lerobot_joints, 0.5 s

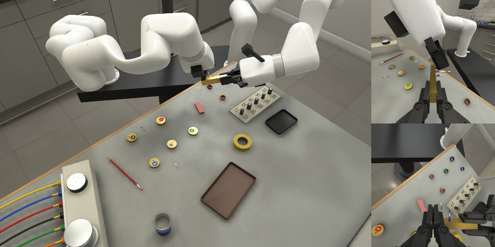R joints 166 -79 -69 85 -53 98 -92, 418 80 177, -38 30 -87, 15 95 26, 2. L joints 88 -47 -83 132 27 59 -105, 448 163 167, -16 -93 -34, -99 17 0, 11. Camera 1107 -63 757, -63 8 -77, 12 99 0
{"right_j1.pos": 166.0, "right_j2.pos": -78.6, "right_j3.pos": -68.8, "right_j4.pos": 85.3, "right_j5.pos": -52.7, "right_j6.pos": 98.0, "right_j7.pos": -91.9, "right_grip.pos": 3, "left_j1.pos": 88.4, "left_j2.pos": -47.4, "left_j3.pos": -82.8, "left_j4.pos": 132.4, "left_j5.pos": 27.2, "left_j6.pos": 58.9, "left_j7.pos": -105.4, "left_grip.pos": 12}

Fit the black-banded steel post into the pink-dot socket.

{"right_j1.pos": 165.7, "right_j2.pos": -78.4, "right_j3.pos": -68.9, "right_j4.pos": 85.2, "right_j5.pos": -52.9, "right_j6.pos": 97.7, "right_j7.pos": -91.5, "right_grip.pos": 0, "left_j1.pos": 88.7, "left_j2.pos": -47.4, "left_j3.pos": -83.0, "left_j4.pos": 132.2, "left_j5.pos": 27.1, "left_j6.pos": 59.3, "left_j7.pos": -105.4, "left_grip.pos": 0}
